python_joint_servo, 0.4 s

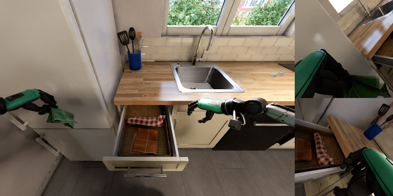R joints 31 80 -44 118 92 -32 -23, 446 -230 228, 17 16 -97, 67 71 23, 42, tips 15 18 124, 21 75 126, 4 75 125, -13 75 122, -28 78 109. L joints -39 65 43 109 111 -42 -45, 443 411 299, 38 -22 -90, -78 45 -43, 0, tips 15 -36 126, 21 -50 126, 3 -50 126, -12 -47 122, -28 -49 110. Torso joints 343. Base. Head 0 39. Camera 103 0 648, 75 0 -66, 0 -100 0
right.servo_j([0.535, 1.400, -0.768, 2.051, 1.608, -0.561, -0.396])
right.gripper.move(0.042)
right.move_thumb(0.015, 0.018, 0.124)
right.move_index(0.021, 0.075, 0.126)
right.move_middle(0.004, 0.075, 0.125)
right.move_ring(-0.013, 0.075, 0.122)
right.move_little(-0.028, 0.078, 0.109)
left.servo_j([-0.680, 1.126, 0.745, 1.910, 1.931, -0.737, -0.784])
left.gripper.move(0.000)
left.move_thumb(0.015, -0.036, 0.126)
left.move_index(0.021, -0.050, 0.126)
left.move_middle(0.003, -0.050, 0.126)
left.move_ring(-0.012, -0.047, 0.122)
left.move_little(-0.028, -0.049, 0.110)
torso.move(0.343)
base.move(0.000, 0.000, 0.000)
head.move(0.001, 0.680)

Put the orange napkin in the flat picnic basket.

right.servo_j([0.455, 1.623, -0.758, 2.006, 1.995, -0.348, -0.632])
right.move_middle(0.004, 0.076, 0.125)
left.servo_j([-0.680, 1.127, 0.745, 1.910, 1.930, -0.737, -0.783])
left.move_thumb(0.018, -0.065, 0.114)
left.move_index(0.019, -0.035, 0.119)
left.move_middle(0.004, -0.042, 0.122)
left.move_ring(-0.012, -0.048, 0.122)
left.move_little(-0.028, -0.049, 0.109)
head.move(0.003, 0.681)
